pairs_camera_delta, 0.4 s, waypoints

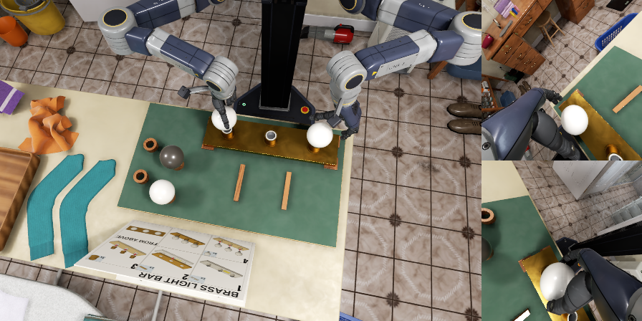R -53 -140 973, 16 68 71, -21 -68 70, 73, tips 15 2 125, 24 90 126, 6 90 125, -11 43 56, -22 42 51. L 255 -99 892, -34 17 92, -88 -41 -25, 96, tips 15 11 123, 24 -104 124, 7 -104 125, -10 -41 66, -21 -39 59. Base. Camera 1895, -6 -33 -94

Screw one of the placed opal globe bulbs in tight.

R: position x=+1 y=+3 z=+14 rotation rx=-1.1 ry=+0.1 rz=+0.0 grip=-14 thumb thumb_x=+1 thumb_y=+30 thumb_z=-2 index index_x=-1 index_y=-16 index_z=+0 middle middle_x=+0 middle_y=-14 middle_z=-2 ring ring_x=+0 ring_y=+0 ring_z=+0 little little_x=+0 little_y=+0 little_z=+0 | L: position x=+0 y=+13 z=+47 rotation rx=+0.5 ry=-0.2 rz=+0.1 grip=-9 thumb thumb_x=+0 thumb_y=-12 thumb_z=+3 index index_x=+0 index_y=+6 index_z=+2 middle middle_x=+0 middle_y=+5 middle_z=+1 ring ring_x=+0 ring_y=+0 ring_z=-1 little little_x=+0 little_y=+0 little_z=-1 | base forward=+0 left=+0 turn_left=+0.0
